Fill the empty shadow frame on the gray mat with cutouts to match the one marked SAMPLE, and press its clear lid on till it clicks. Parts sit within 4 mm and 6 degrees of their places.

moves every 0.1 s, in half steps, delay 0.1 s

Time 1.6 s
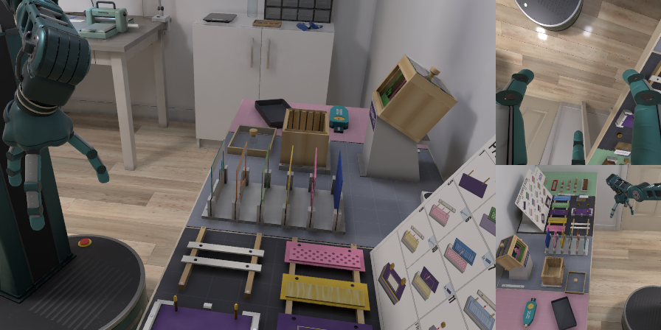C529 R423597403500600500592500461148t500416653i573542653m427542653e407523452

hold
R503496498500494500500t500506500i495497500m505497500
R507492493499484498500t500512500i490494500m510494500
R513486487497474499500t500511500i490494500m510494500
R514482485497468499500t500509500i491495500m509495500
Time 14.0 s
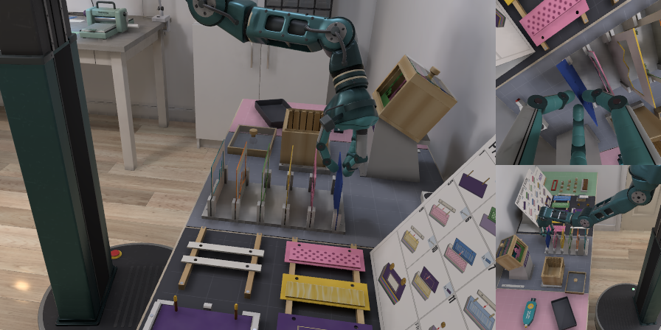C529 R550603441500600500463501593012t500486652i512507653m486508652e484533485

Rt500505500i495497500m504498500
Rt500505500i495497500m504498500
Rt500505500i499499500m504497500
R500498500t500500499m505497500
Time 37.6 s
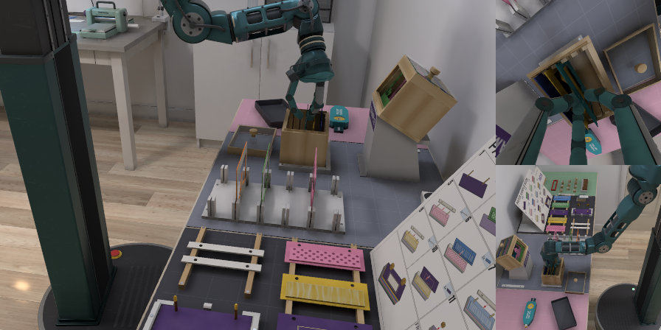C529 R540602507500600500464500593005t500493652i518510653m495503652e469550516

R499490498t500490501i496498500m490506500
R499478498t500484501i501500500m485508501
R500462493m486508501
R500454483i502501500
R499462455
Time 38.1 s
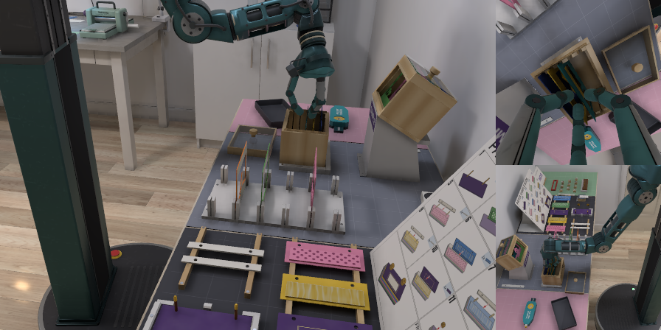C529 R540597506500600500464500593025t500479653i518510653m483510653e469549515

R497478425
R495492407t500501500
R497498403m501500500
R497500403
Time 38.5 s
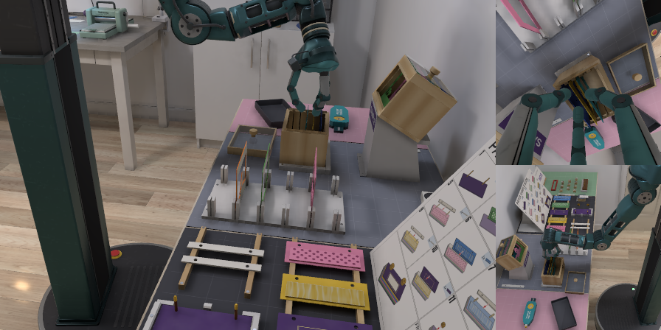C529 R539593490500600500464499593027t500478653i518511653m481511653e469550508

R498500405497498499500
R496500404
R496502404
R496502404
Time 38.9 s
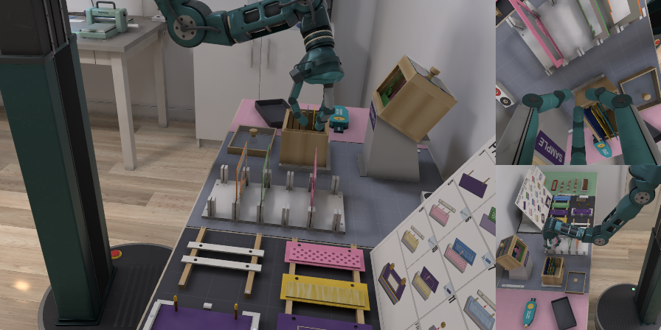C529 R539593470500600500463500593026t500479653i518511653m481511653e470548500

R497504406
R498512412500498500500
R498520422
R498522443
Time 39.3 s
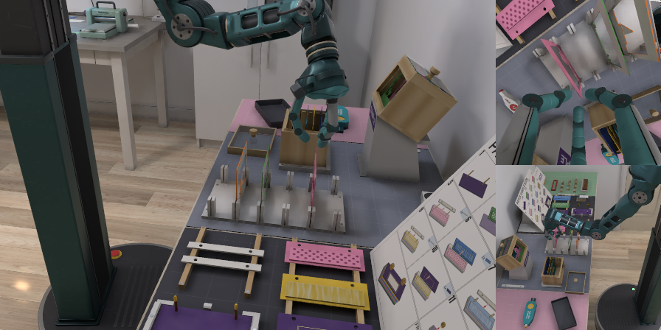C529 R538595452499600500463500593026t500479653i518511653m481511653e472546492

R498522465
R500516483
R500510493
R501504497
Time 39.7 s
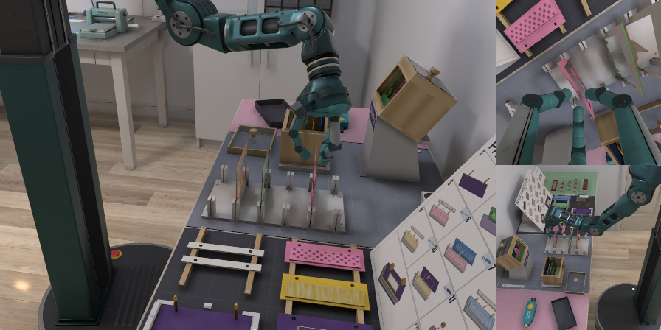C529 R538599445499600500463500593026t500479653i518511653m481511653e472545490

hold
hold
hold
R499508503t500505500i495497500m505497500
R499516503499500498500
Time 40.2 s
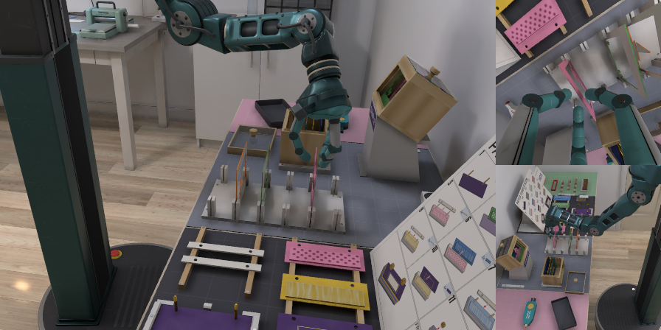C529 R538599444500600500463500593026t500479653i518511653m482511653e472545490

R501518502t500505500i495497500m505497500
R501514502t500505500i495497500m506497500
R503508501t500505500i495497500m505497500
R500506500t500505500i495497500m506497500
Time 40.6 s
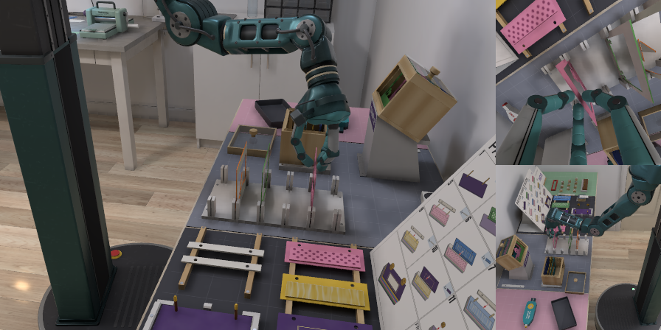C529 R538602445500600499463501593011t500486653i512507653m488507653e472545490

Rt500505500i495497499m506497499
Rt500505500m506497499
R500498500t500506500i499499499m501499499
R500496500t500504498i494497497m506497497
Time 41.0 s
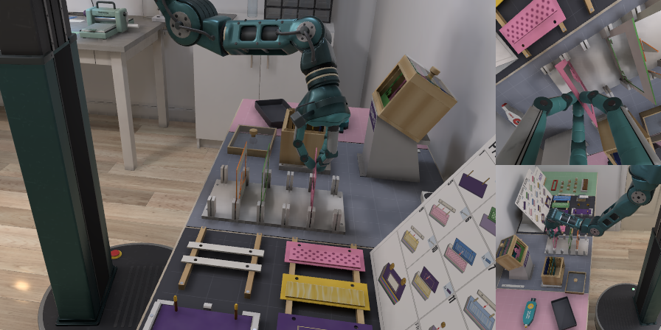C529 R538603445500600499463501593003t500491653i509505653m492504654e472545490

R500490500t500509494i486492491m514492491
R500482500t500515490i478487485m521488485
R500464500t500516490i477487484m522487484
R500446500
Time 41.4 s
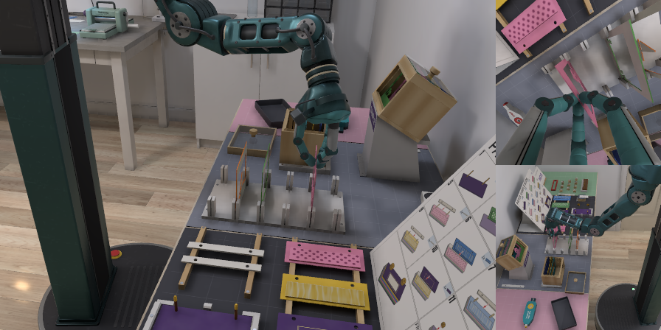C529 R538600445500600499463501593000t500493652i508505652m494503652e472545490

R500426500
R501416504
R504414524
R505420547501500502500
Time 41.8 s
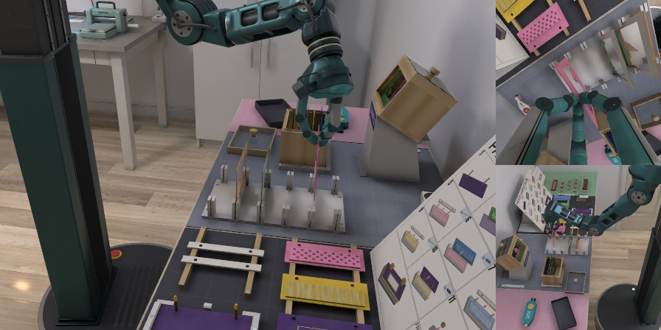C529 R538585446501600499463501593000t500493652i508505652m494503652e473544490

R509442574
R509466593502500503500
R506482602
R501488605501500504500
